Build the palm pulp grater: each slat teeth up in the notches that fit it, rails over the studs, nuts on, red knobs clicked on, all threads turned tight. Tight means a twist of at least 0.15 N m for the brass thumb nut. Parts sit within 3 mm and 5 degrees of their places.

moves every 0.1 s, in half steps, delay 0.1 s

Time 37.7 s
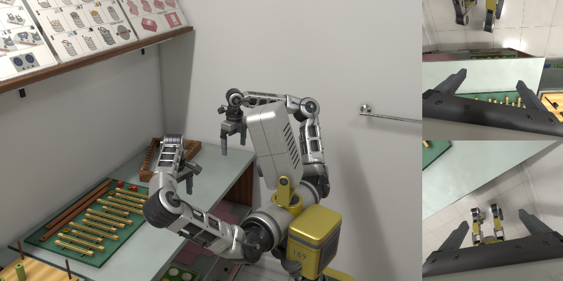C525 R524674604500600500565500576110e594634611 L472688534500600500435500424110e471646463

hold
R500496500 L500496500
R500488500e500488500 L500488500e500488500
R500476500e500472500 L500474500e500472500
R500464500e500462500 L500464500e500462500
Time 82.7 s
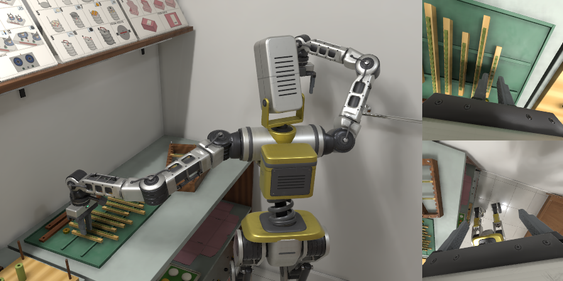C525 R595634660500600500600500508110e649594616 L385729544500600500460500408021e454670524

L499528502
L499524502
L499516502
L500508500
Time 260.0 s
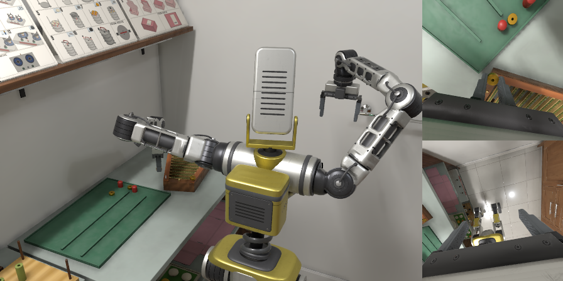C525 R618634587500600500590500456110e642594520 L446711634500600500492500600023e429635569

L515506514
L506504506
hold
hold
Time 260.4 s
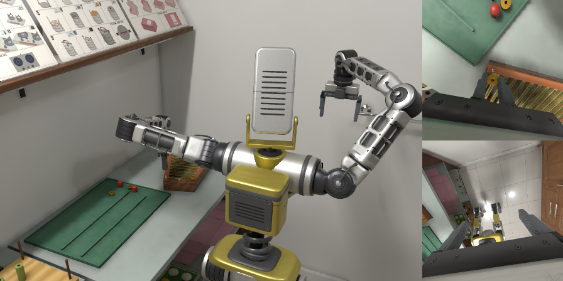C525 R618634587500600500590500456110e642594520 L449712637500600500493500600023e429636571

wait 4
L500508500
L501518498
L501526498
L500530500
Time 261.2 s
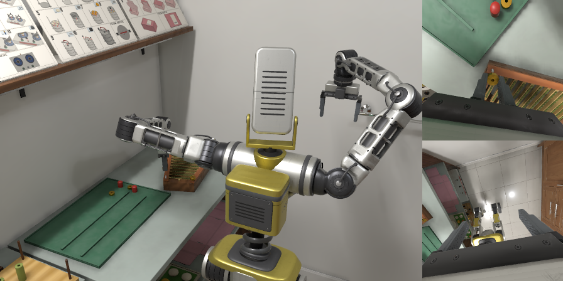C525 R618634587500600500590500456110e642594520 L449714636500600500493500600023e429636571

L500524500
L500516500
hold
L498502499
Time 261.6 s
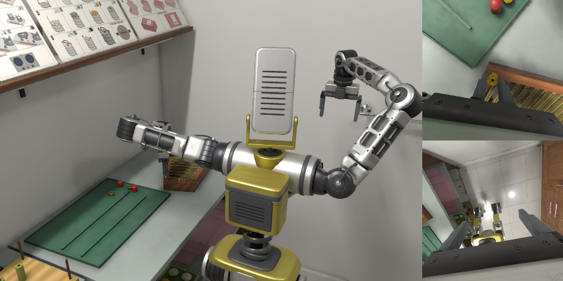C525 R618634587500600500590500456110e642594520 L449719636500600500493500600023e429637573

L500500500
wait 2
L500502500
L500504500
L500506500
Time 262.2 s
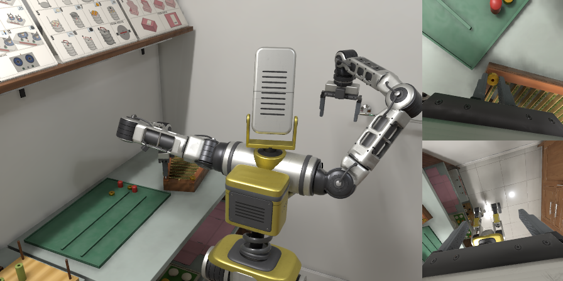C525 R618634587500600500590500456110e642594520 L449720636500600500493500600023e429637573

L500508500
L500510500
L500510500
L500510500
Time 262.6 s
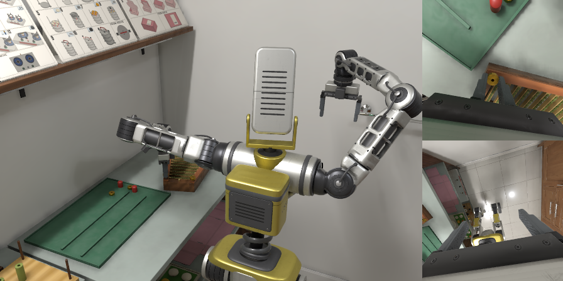C525 R618634587500600500590500456110e642594520 L449722636500600500493500600023e429638573

L500508500
L498506499
hold
hold
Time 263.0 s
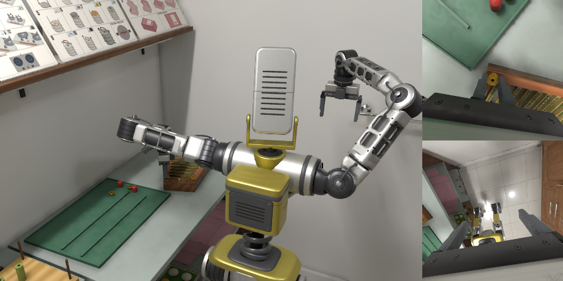C525 R618634587500600500590500456110e642594520 L449723636500600500493500600023e429638574

L499502497500546500500
L499500497500592500500
L500500500500606500500
L500500500500608500500
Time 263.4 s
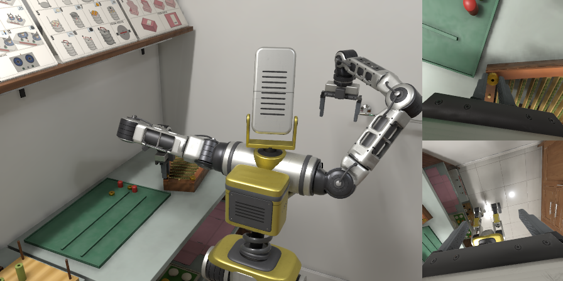C525 R618634587500600500590500456110e642594520 L449723636500600500545500589023e429638574

L500500500500608500500
L500500500502608501500
L500500500502608501500e498508496
L500502500500602500512
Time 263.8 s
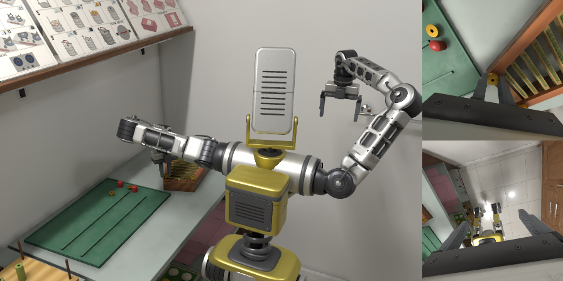C525 R618634587500600500590500456110e642594520 L449723636500600500596500528023e429639573

L502502501500564500500
hold
hold
L498498499500492500500
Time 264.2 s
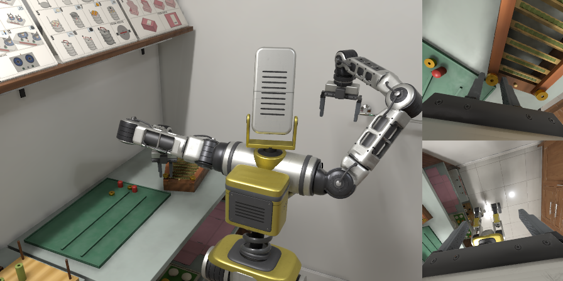C525 R618634587500600500590500456110e642594520 L449723636500600500600500500035e429640573

L498498499500456500500
L500500500500416500500
L500500500500398500500
L500500500500396500500
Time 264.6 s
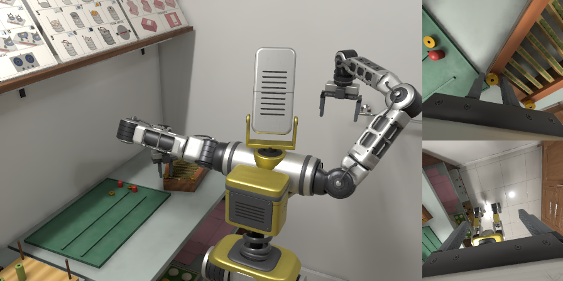C525 R618634587500600500590500456110e642594520 L449723636500600500587500550035e429639573

L500500500500396500500
L500500500500396500500
L500500500500396500500
L500500500500396500500
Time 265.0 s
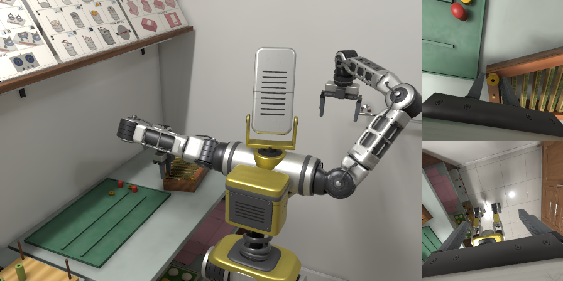C525 R618634587500600500590500456110e642594520 L449723636500600500525500597035e429638574

L500500500500396500500e500502500
L500500500500394500500
L500500500500394500500
L500500500500396500500
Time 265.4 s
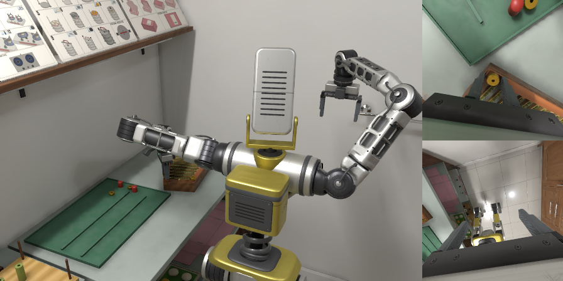C525 R618634587500600500590500456110e642594520 L449723636500600500457500590035e429638574

L500500500500396500500
L500500500500396500500
L500500500500396500500
L500500500500396500500
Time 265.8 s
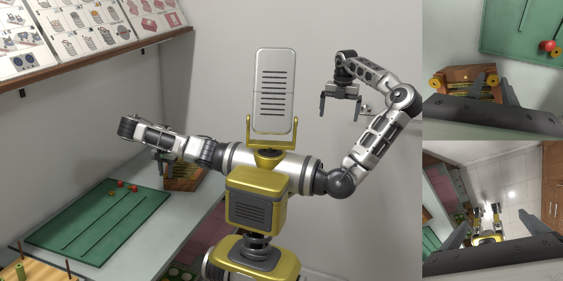C525 R618634587500600500590500456110e642594520 L449723636500600500406500533035e429637574

L500500500500396500500e498504499
L500500500500396500500
L502500501501396498500
L500502500500394500500
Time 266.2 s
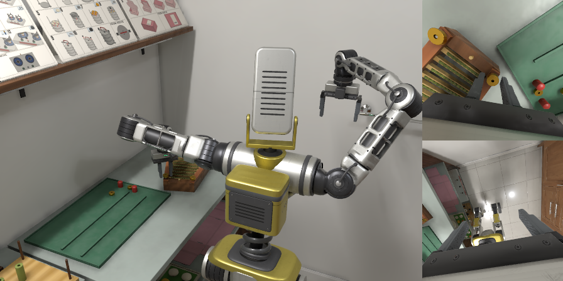C525 R618634587500600500590500456110e642594520 L449723636500600500415500448035e430637574

L500500500500394500500
L500500500500396500500
L500500500500396500500
L500500500500396500500
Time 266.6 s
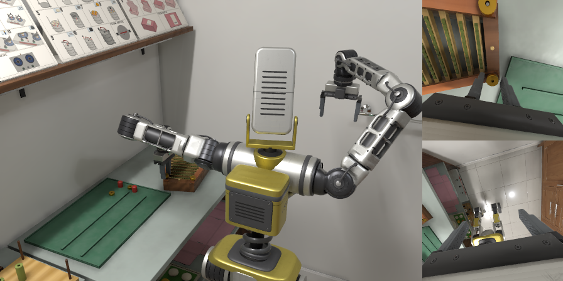C525 R618634587500600500590500456110e642594520 L449723636500600500478500403035e430636575

L500500500500396500500
L500500500502396501500
L500500500502396501500
L500500500500402500465e498504496
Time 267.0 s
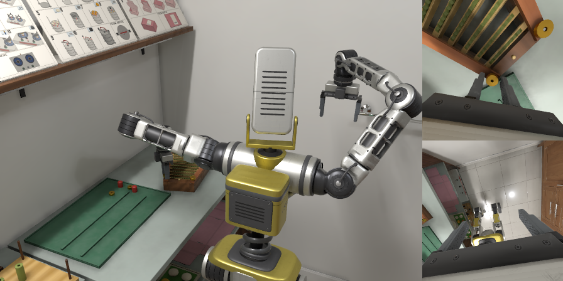C525 R618634587500600500590500456110e642594520 L449723636500600500554500416035e430634575

L500500500500438500500
hold
L500500500500498500500
hold
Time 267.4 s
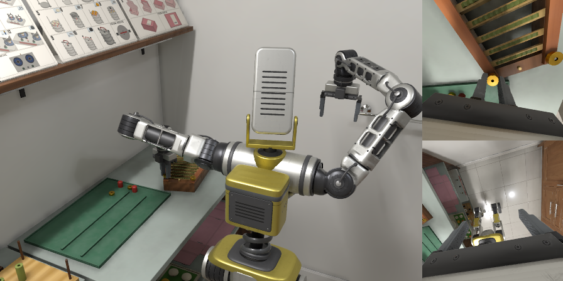C525 R618634587500600500590500456110e642594520 L449723636500600500575500433023e430635575

hold
L500500500500544500500
L500500500500588500500
L500500500500604500500
L500500500500604500500
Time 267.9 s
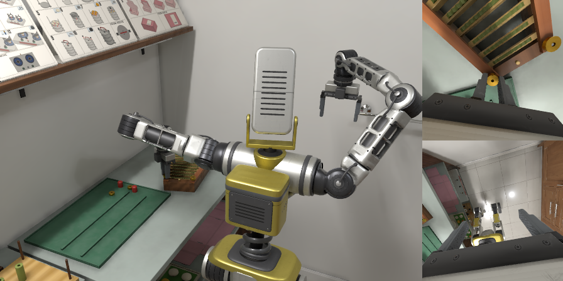C525 R618634587500600500590500456110e642594520 L449723636500600500549500413023e430635575

L500500500500604500500
L500500500500606500500
L500500500500606500500
L500500500500604500500
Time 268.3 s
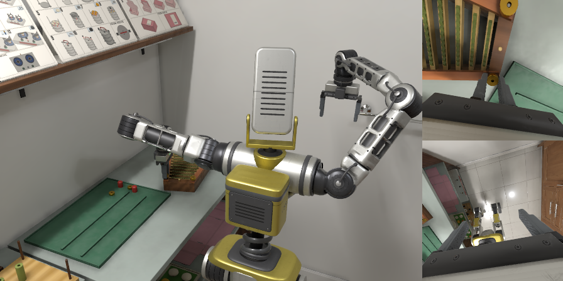C525 R618634587500600500590500456110e642594520 L449723636500600500463500407023e430636574

L500500500500604500500
L500500500500604500500
L500500500500604500500
L500500500500604500500
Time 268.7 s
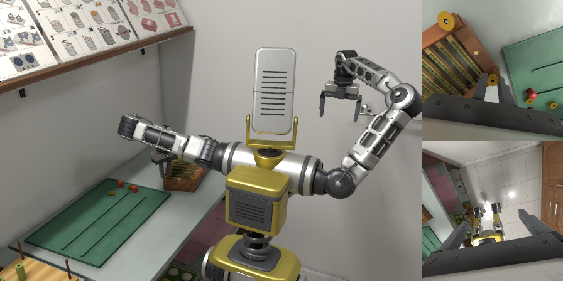C525 R618634587500600500590500456110e642594520 L449723636500600500408500461023e430636574

L500500500500606500500
L500500500499606502500
L500500500500604500500
L500500500500604500500e496512495
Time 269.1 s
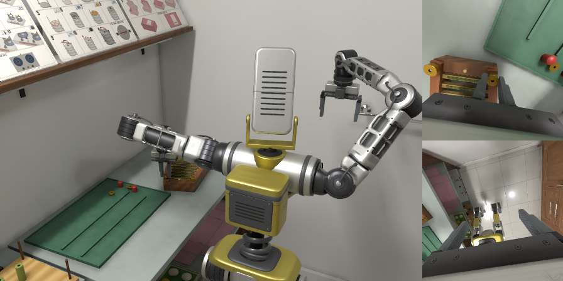C525 R618634587500600500590500456110e642594520 L449723636500600500404500529023e430637574

L500500500500604500500
L500500500500604500500
L500500500500604500500
L500500500500606500500
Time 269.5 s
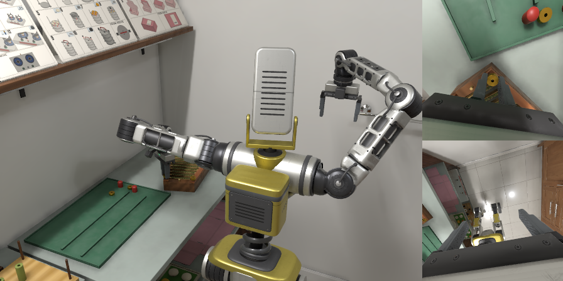C525 R618634587500600500590500456110e642594520 L449723636500600500453500588023e429638574

L500500500500606500500
L500500500500604500500
L500500500500604500500
L500500500500604500500
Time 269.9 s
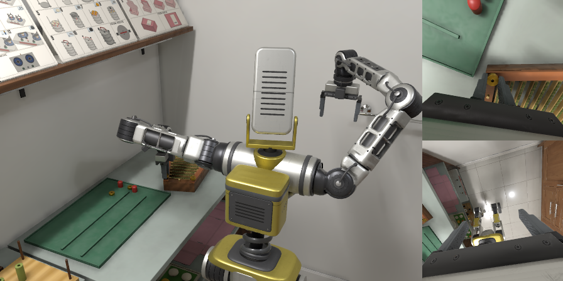C525 R618634587500600500590500456110e642594520 L449723636500600500539500592023e429639574

L500500500500604500500
L500500500500606500500
L500500500500606500500
L500500500500596500512
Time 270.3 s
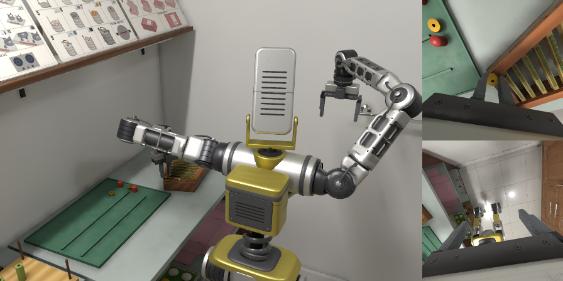C525 R618634587500600500590500456110e642594520 L449723636500600500593500536023e429639574

L500500500500560500500
L500500500500522500500
hold
L500500500500492500500
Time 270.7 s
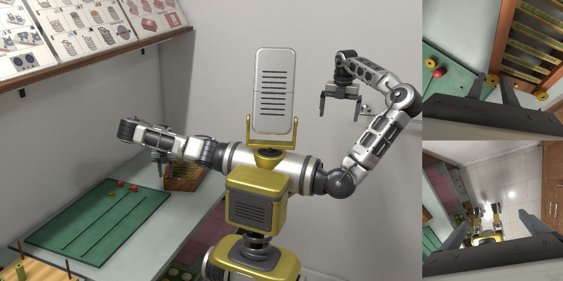C525 R618634587500600500590500456110e642594520 L449723636500600500600500500035e429639574

L500500500500456500500
L500500500500416500500e498506496
L500500500500398500500
L500500500500396500500
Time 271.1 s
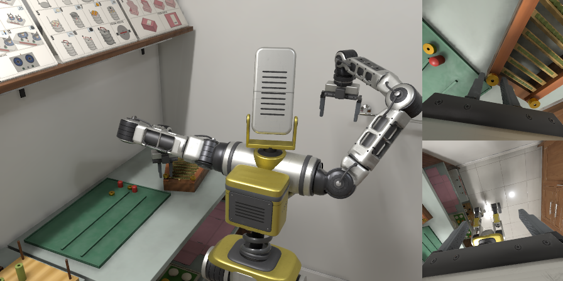C525 R618634587500600500590500456110e642594520 L449723636500600500591500541035e429640573

L500500500500396500500
L500500500500394500500
L500500500500394500500
L500500500500396500500
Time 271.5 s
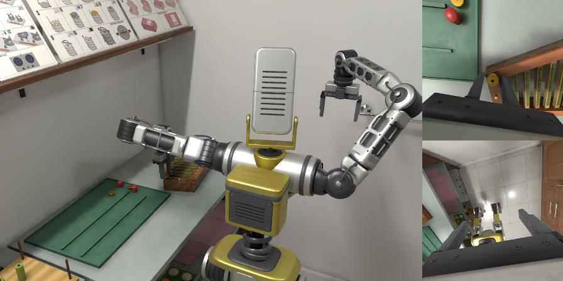C525 R618634587500600500590500456110e642594520 L449723636500600500544500590035e429639574

L500500500500396500500
L500500500500396500500
L500500500500396500500
L500500500500396500500
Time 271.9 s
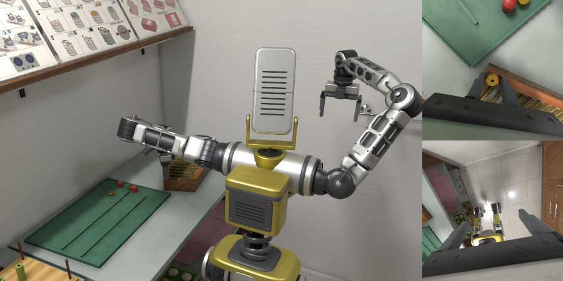C525 R618634587500600500590500456110e642594520 L449723636500600500458500591035e429638574

L500500500500396500500
L500500500500396500500e500500500
L501500498500396500500
L501500498500396500500
